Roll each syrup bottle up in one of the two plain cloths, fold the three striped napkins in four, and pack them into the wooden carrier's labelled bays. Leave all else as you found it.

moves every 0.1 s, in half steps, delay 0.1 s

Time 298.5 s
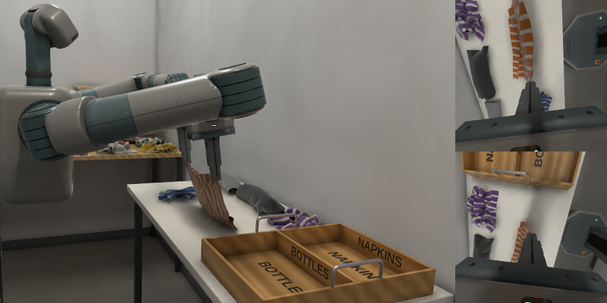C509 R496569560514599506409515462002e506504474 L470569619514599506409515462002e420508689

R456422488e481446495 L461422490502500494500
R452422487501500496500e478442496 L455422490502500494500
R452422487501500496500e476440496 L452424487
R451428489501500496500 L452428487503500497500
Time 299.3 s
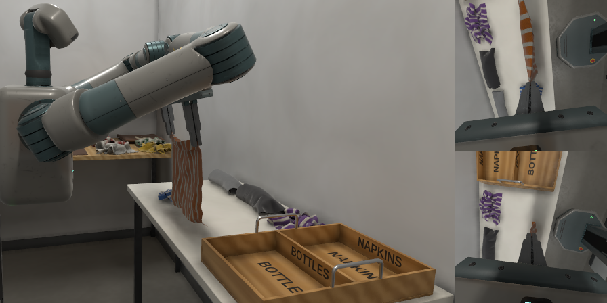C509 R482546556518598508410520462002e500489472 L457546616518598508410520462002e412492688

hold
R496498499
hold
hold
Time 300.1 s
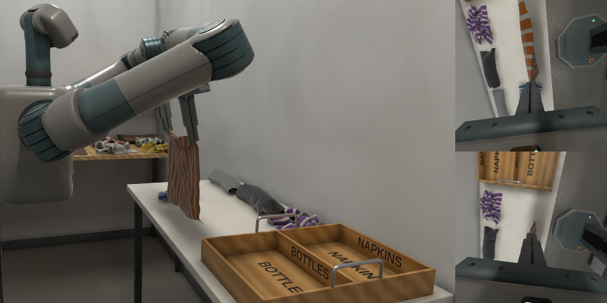C509 R481544556519598508410520462002e499486472 L456544616519598508410521462002e411490687

hold
hold
hold
hold
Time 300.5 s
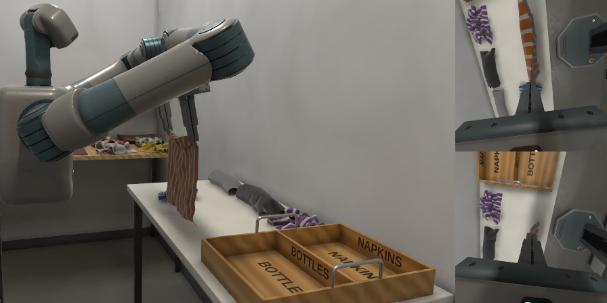C509 R481544556519598508410520462002e499486472 L456544616519598508410521462002e411490687

hold
hold
hold
hold
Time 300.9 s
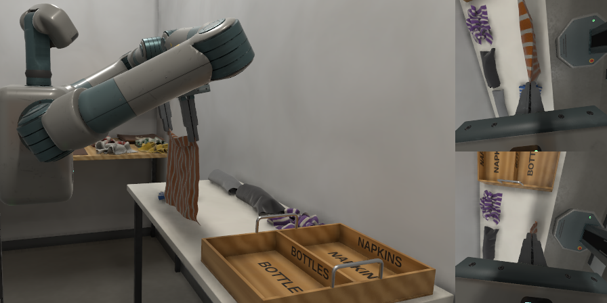C509 R481544556519598508410520462002e499486472 L456544616519598508410521462002e411490687

hold
hold
hold
hold
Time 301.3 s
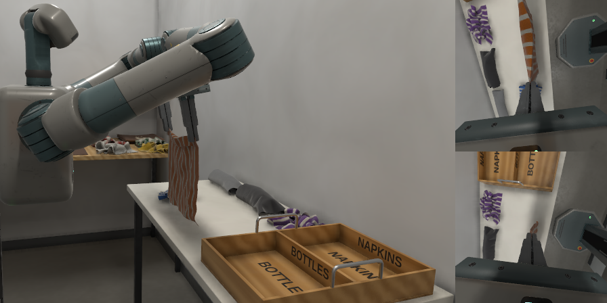C509 R481544556519598508410520462002e499486472 L456544616519598508410521462002e411490687

hold
hold
hold
R498512499501502498500 L498510499
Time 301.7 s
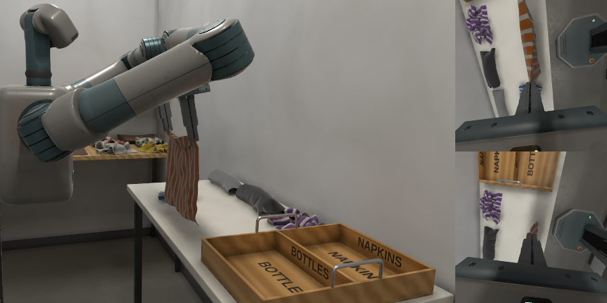C509 R481544556519598508410520462002e499486472 L456544616519598508410521462002e411490687

R498524499 L500522500
R502536501 L504534501
R510542503500500500500 L509540504
R526544511499500504500 L526542511497500503500
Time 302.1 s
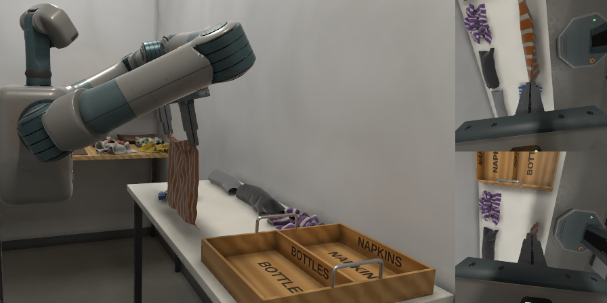C509 R481549556519598508409521463002e500489473 L457549616519598508410520462002e412493688

R541544517498500508500 L541544517496500507500
R551544520497500510500 L551546520495500511500
R553546520496500509500e518538511 L553546520497500510500
R549546519496500509500e517536513 L549546519498500508500
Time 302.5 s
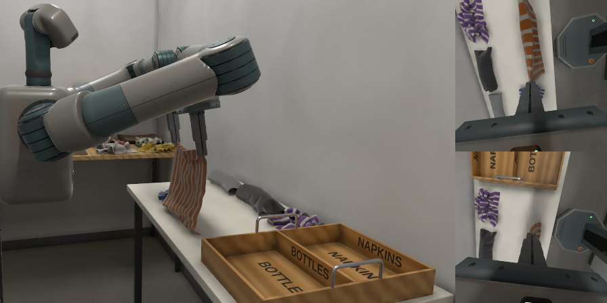C509 R489557559514599506408515463002e503496474 L465556619513599505409514462002e415500689

R547546519496500507500e517536515 L545546518498500508500
R547548519498500508500e517540515 L544548520496500507500
R547548517498500508500e514536516 L547548519496500509500
R547548517497500510500 L547550519496500509500
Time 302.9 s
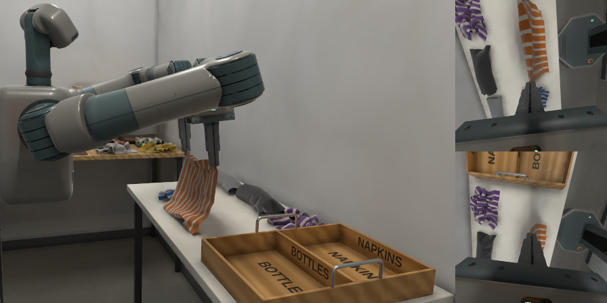C509 R498565563508600503408509462002e506502477 L473564623508600503408508462002e419507689

R547548519496500509500 L547548519496500509500
R547548519496500509500 L547548519496500509500
R547548519496500509500 L547548519497500510500
R547546519497500510500 L547546519497500510500
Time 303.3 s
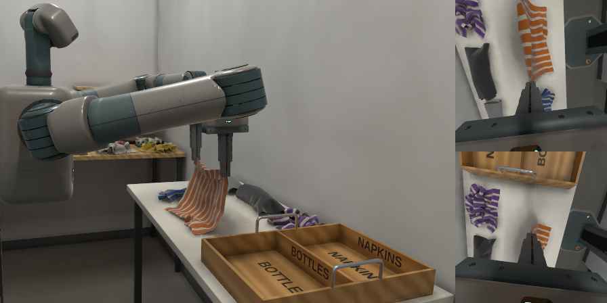C509 R506573566502600500408502462002e508508481 L481572626501600500408501461002e423513688

R547544519497500510500 L547544519498500508500
R547542519497500510500 L547542519496500507500e525524484
R549542519496500509500 L548542521496500509500
R553542520496500509500 L552540522496500509500
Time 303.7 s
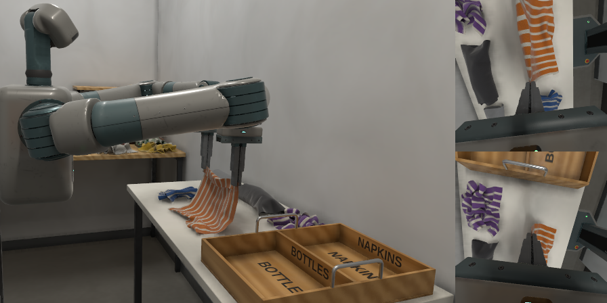C509 R514580570495600498408495462002e510514486 L489580629495600498408495461002e428518685

R555542521496500509500 L554542523496500509500
R556540521496500509500 L556542521496500509500
R556540523496500509500 L556540523497500512500
R556538523497500510500 L554538523497500512500
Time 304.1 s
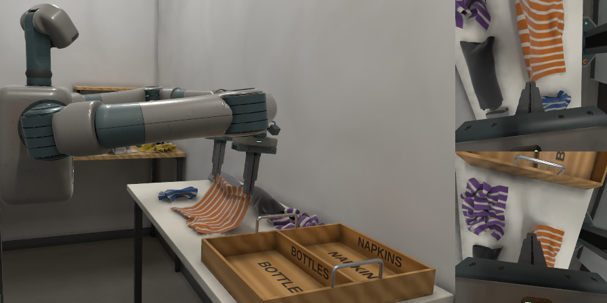C509 R524587574489599495408488462002e511520494 L499587633489599495408488462002e434523680

R553536520497500510500 L552536522497500510500
R547532517496500507500 L547534519498500508500
R542528515496500507500 L541528517498500506500
R533522515 L534522513498500506500
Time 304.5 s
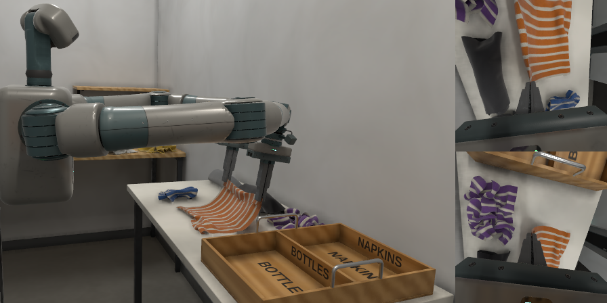C509 R533592577483598493409482462002e511524503 L508592637483598493409481462002e440527674

R524516511499500504500 L524516511
R513510506 L514510504
R506504502 L506504502500500500500
hold
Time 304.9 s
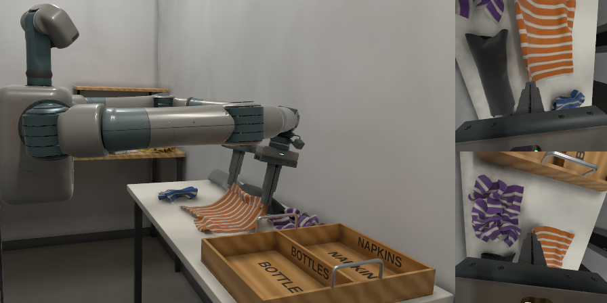C509 R536595579481598493409480463002e511526507 L511595638481598493410480462002e443529671

hold
L498500499
hold
R492496498 L492496498e498488501
R483486493e501486490 L483486493501500498500e491488510
R470474488501500498500 L472474490501500496500e482482522
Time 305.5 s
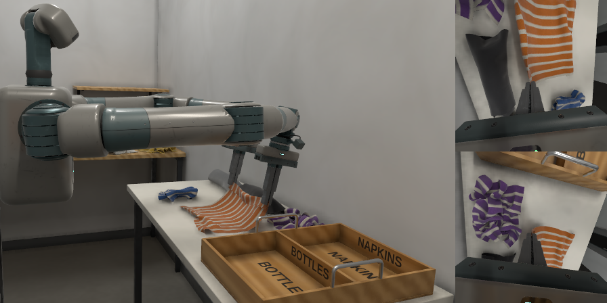C509 R536594579482598493409480462002e511525507 L511594638481598492410480462002e442527671

R459464483501502496500 L460464485501500496500e474476528
R449456480502500494500 L451456481502500494500e469472533
R444448479502500494500 L444450477502500494500
R438444477502500494500 L438444475502500494500
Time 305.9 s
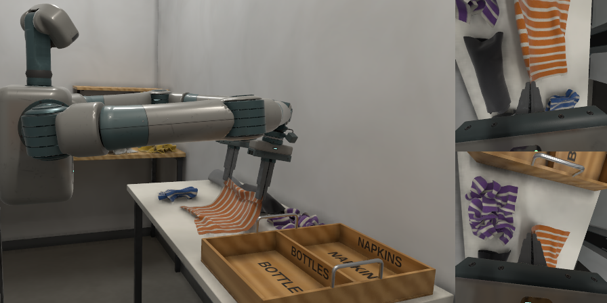C509 R529588576485599494409483462002e511520499 L504588636484599494409483462002e437523677

R434442476502500494500 L434440476502500494500
R432442474503500495500 L432440474502500494500
R434440474503500495500 L432442474502500494500
R434442474 L434442474501500496500
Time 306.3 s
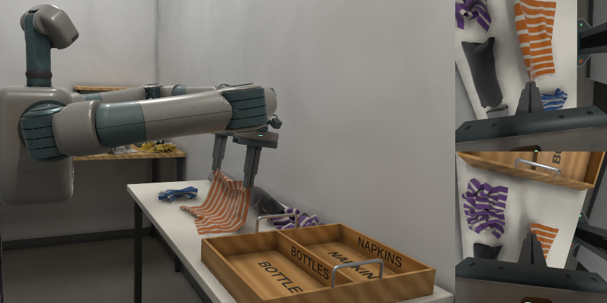C509 R520579572488599495408487462002e510515493 L495579632488599495408487462002e432519681

R438442475501500496500e490458468 L436442475501500496500
R438440475501500496500e489456472 L440440476501500496500
R440436476501500496500e486454474 L440436476503500497500
R440434476501500496500 L438434475503500497500
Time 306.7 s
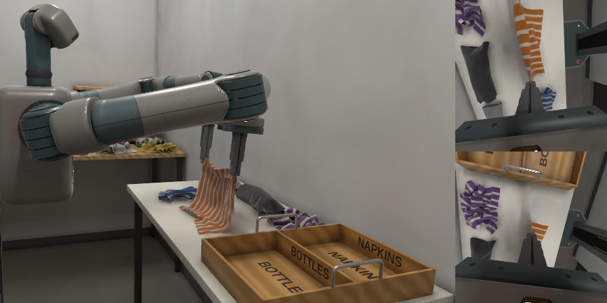C509 R508568568492600497408491462002e508506485 L483568627492600496408491462002e425511686

R438434475501500496500 L438434477501500496500e473456507
R438436475501500496500 L438436475501502496500e471452507
R436440475501500496500 L436440475501502496500
R434448474 L434448474
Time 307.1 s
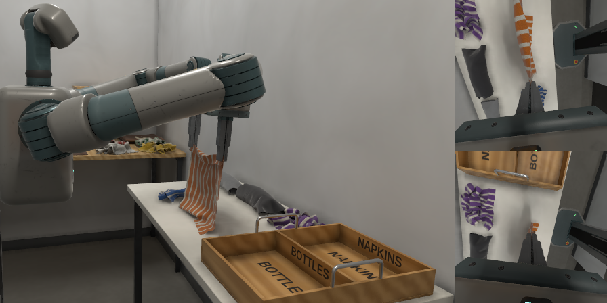C509 R498556564495600497408494462002e505499481 L473556623495600498408495462002e420503687

R432458474501500498500 L432458474501500498500
R429468471 L429468471
R423478469 L423478469
R418484466e485474479 L418484466499500502500
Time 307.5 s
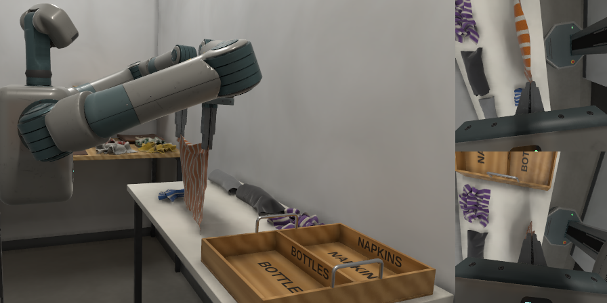C509 R487549559496600498408496462002e503494477 L462549618497600498408496462002e416498688

R412488464499500502500e485474479 L412490466
R412490464499500504500e486476484 L412492466499500504500
R416492467e487478486 L414492467
R423498469 L421498469
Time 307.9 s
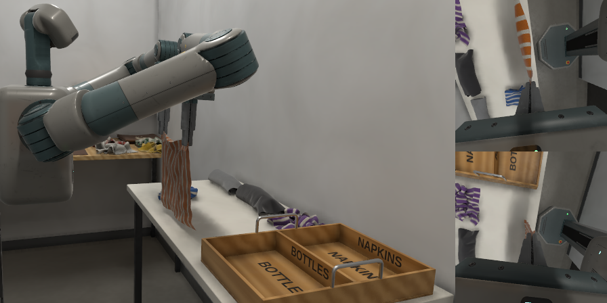C509 R472547553496600498408495462002e500489474 L448547613496600498408496462002e412494688

R430506473 L431506471
R440514476 L440514476
R449518480 L451520481e494490500
R464518486 L464518486
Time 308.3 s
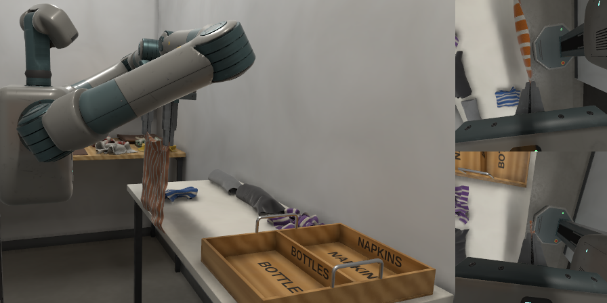C509 R461548548495600498408495462002e499487473 L436548608495600498408495462002e411492688

hold
R491506496 L491506496
hold
hold
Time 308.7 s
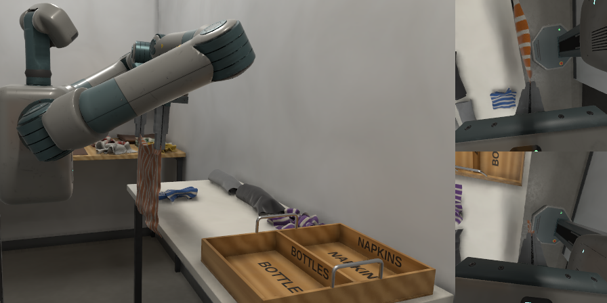C509 R458550547495600497408494462002e499487473 L433550607495600498408494462002e411491688

hold
hold
hold
hold
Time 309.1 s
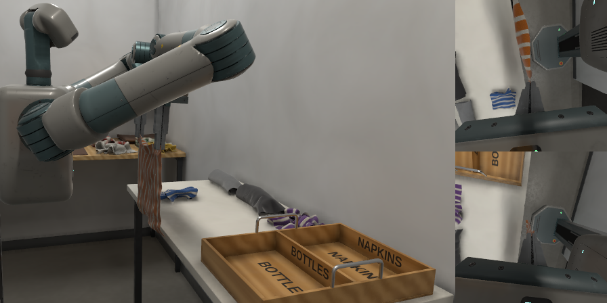C509 R458549547495600497408494462002e499487473 L433550607495600498408494462002e411491688

hold
hold
hold
hold
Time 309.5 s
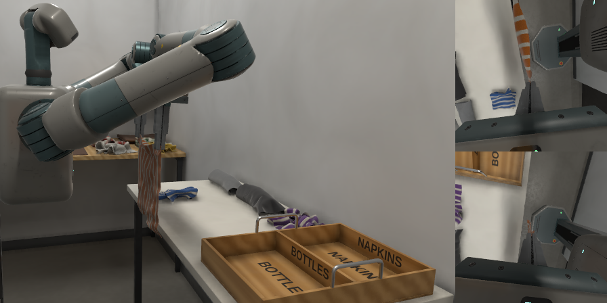C509 R458549547495600497408494462002e499487473 L433550607495600498408494462002e411491688

R498502499
hold
hold
hold
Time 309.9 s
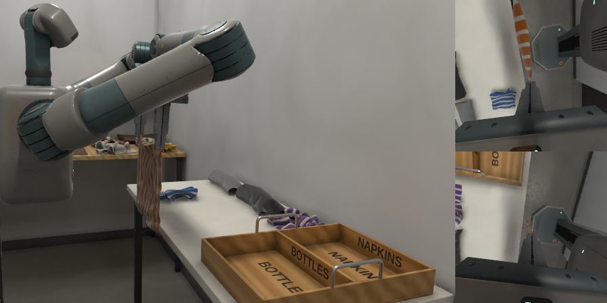C509 R458550547495600497408494462002e499487473 L433550607495600498408494462002e411491688

hold
hold
hold
hold
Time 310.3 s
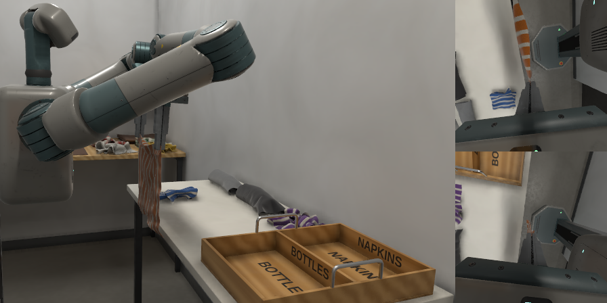C509 R458550547495600497408494462002e499487473 L433550607495600498408494462002e411491688

hold
hold
R497514497 L497514497
R497530497501500498500 L495530497
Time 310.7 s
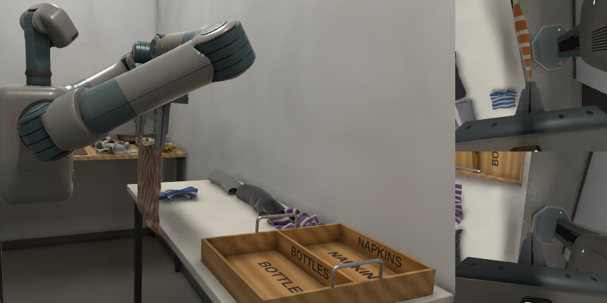C509 R458550547495600497408494462002e499487473 L433550606495600498408495462002e411491688

R495548497 L495546497
R497558497 L499556498
R504564501e516534502 L504564501
R514568504e516538502 L514566504
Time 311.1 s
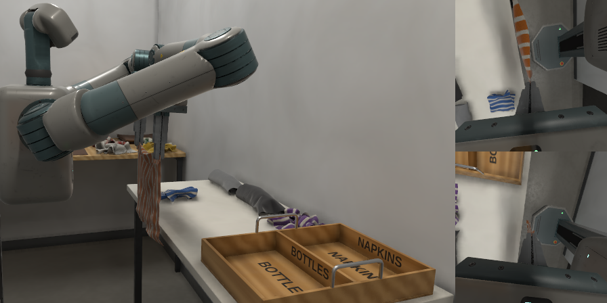C509 R458557547495600498408495462002e501490474 L433557606495600498408494462002e413494689

R527562509 L525562509501498498500
R536556514502500499500 L535554516
R549544519503500497500 L548546521501500496500
R556538523 L558538524501500496500
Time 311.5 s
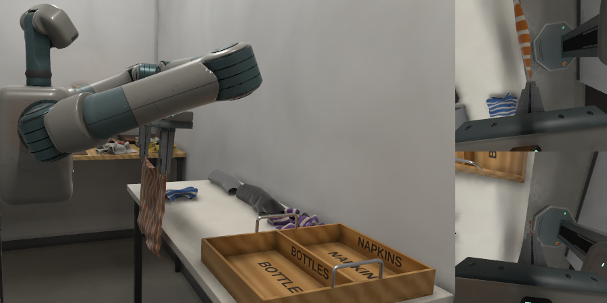C509 R464569549496600498408495462002e504499474 L439568609495600498408495462002e416504690

R562532525501500496500 L562532525
R562530525 L562530525e508524502
R562528525 L561528527
R562526525 L562526525
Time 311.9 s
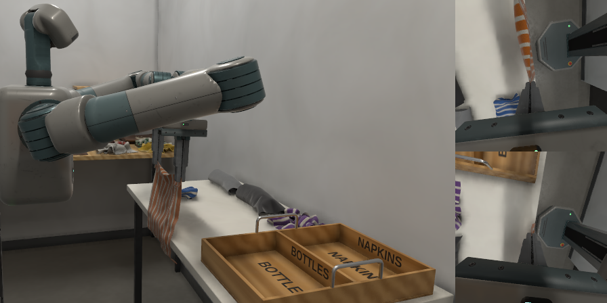C509 R474574553496600498408496462002e506505475 L449574613496600498408496461002e417509691

R562526525e507520506 L562526525
R562526525 L562526525
R562524525 L562526525
R562524525 L561526527
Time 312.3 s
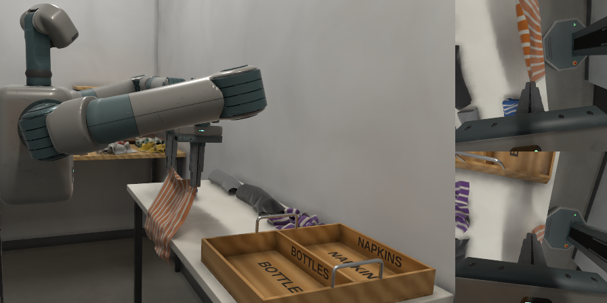C509 R485578558497600498408496462002e508508477 L460578617496600498408496461002e419513691

R562526523499500502500 L562526525500500500500
R562528523 L562528525499500502500
R562528525499500504500 L562526525499500504500
R560528524498500506500 L560528524498500506500
